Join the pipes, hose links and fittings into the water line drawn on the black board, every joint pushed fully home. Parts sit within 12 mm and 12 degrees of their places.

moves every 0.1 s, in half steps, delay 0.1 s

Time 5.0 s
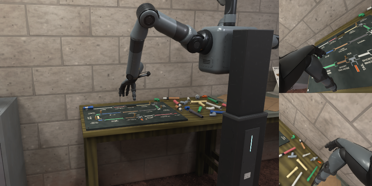C513 R640521724500600500457500590096t517487622i529606623m506607625r482607621e726504661 L485589611500600501556501417096t517513622i529394623m506393625r482393621e511473536

L501500498
hold
L500500500
R501504498
R498524489
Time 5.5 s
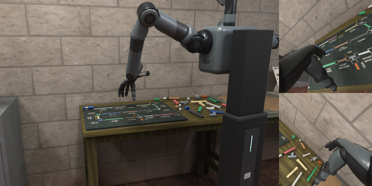C513 R640521724500600500457500590096t517487622i529606623m506607625r482607621e726504661 L484588610500600500556500417096t517513622i529394623m506393625r482393621e511472536

R495546479
R491568471
R489582466
R487590464
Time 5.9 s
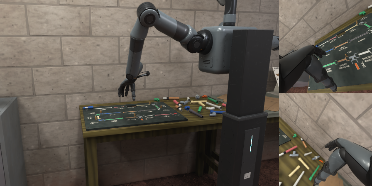C513 R638530720500600500457500590096t517487622i529606623m506607625r482607621e728507658 L484588610500600500556500417096t517513622i529394623m506393625r482393621e511472536

R488592462
R489594460
R487592459
R486592461
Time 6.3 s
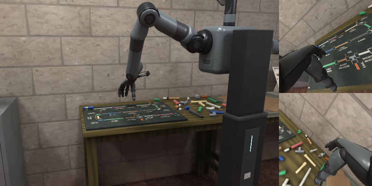C513 R636551712500600500457500590096t517487622i529606623m506607625r482607621e730514653 L484588610500600500556500417096t517513622i529394623m506393625r482393621e511472536

R488592462
R489588464
R489582466
R491568471
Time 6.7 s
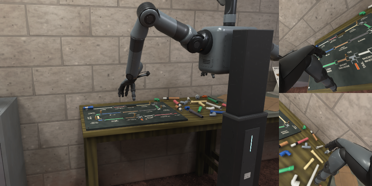C513 R633571703500600500457500590096t517487622i529606623m506607625r482607621e730524650 L484588610500600500556500417096t517513622i529394623m506393625r482393621e511472536

R495548479
R498526489
R499508497
hold
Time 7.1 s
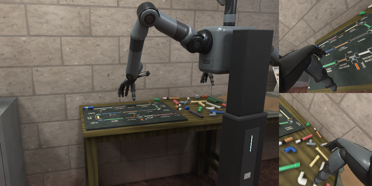C513 R632582699500600500457500590096t517487622i529606623m506607625r482607621e729531647 L484588610500600500556500417096t517513622i529394623m506393625r482393621e511472536

hold
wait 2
B500500502
B500500508
B500500517
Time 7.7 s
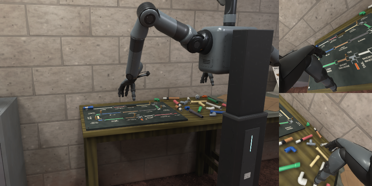C513 R631582699500600500457500590096t517487622i529606623m506607625r482607621e728531647 L484588610500600500556500417096t517513622i529394623m506393625r482393621e511472536

B500500526
R498500499500498500500 L499500497 B500500534
B500500542
L499500497 B500500549
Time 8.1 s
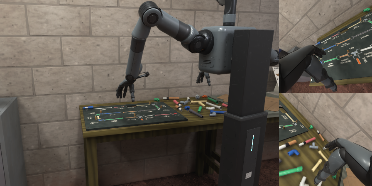C513 R622582699500600500450500587096t517487622i529606623m506607625r482607621e723531654 L482588600500600500562500422096t517513622i529394623m506393625r482393621e514472528

R498498499 B500500555
B500500561
B500500566
L501500498 B500500570
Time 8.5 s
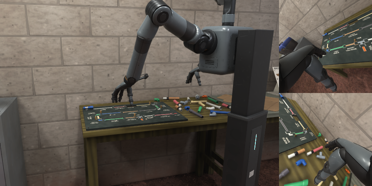C513 R601582696500600500436500577096t517487622i529606623m506607625r482607621e708531669 L479588575500600500574500433096t517513622i529394623m506393625r482393621e523472509

B500500575
B500500579
B500500581
B500500581
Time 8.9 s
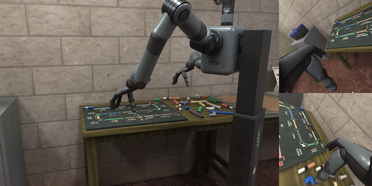C513 R574582687500600500421500561096t517487622i529606623m506607625r482607621e685531684 L482588541500600500587500451096t517513622i529394623m506393625r482393621e540472487

B500500581
R500500500 B500500581
B500500580
B500500577
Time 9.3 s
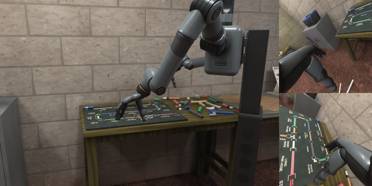C513 R548582670500600500408500540096t517487622i529606623m506607625r482607621e655531694 L495588506500600500597500474096t517513622i529394623m506393625r482393621e564472468

B500500574
B500500570
B500500565
R502500501 B500500559
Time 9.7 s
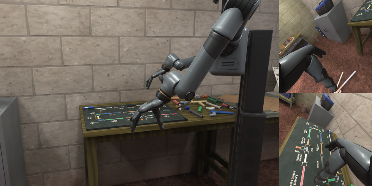C513 R528582649500600500402500518096t517487622i529606623m506607625r482607621e627531697 L513588478500600500600500497096t517513622i529394623m506393625r482393621e589472456

B500500552
B500500546
L499500502 B500500538
B500500531
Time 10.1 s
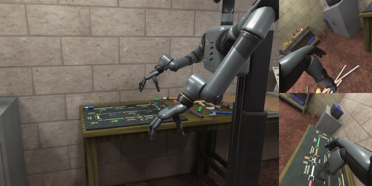C513 R517582631500600500400500501096t517487622i529606623m506607625r482607621e606531695 L531588460500600500599500514096t517513622i529394623m506393625r482393621e609472451

B500500523
R501500503 B500500514
L497500501
B505500495
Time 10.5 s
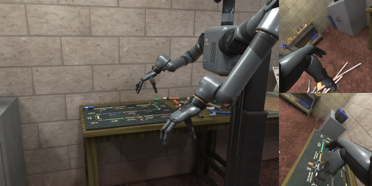C513 R512582623500600500400500494096t517487622i529606623m506607625r482607621e597531694 L539589453500600500598500521096t517513622i529394623m506393625r482393621e618472450

R499500502 B516500483
L496500501500500500500 B528499470
R490506503 B538498458
B548498450
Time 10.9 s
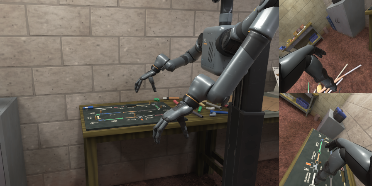C513 R510581628499600500400499498096t517487622i529606623m506607625r482607621e596531695 L529588457499600500599501517096t517513622i529394623m506393625r482393621e606472450

L492502504 B556497444
R497502503498502499500 B560497439
B563496435
R501500503500500500500 B564496436
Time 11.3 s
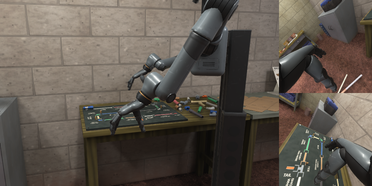C513 R496582648500600500401500516096t517487622i529606623m506607625r482607621e594530699 L485589476500600500600500500096t517513622i529394623m506393625r482393621e562473456

B563496437
B559497442
B552497448
B545498455
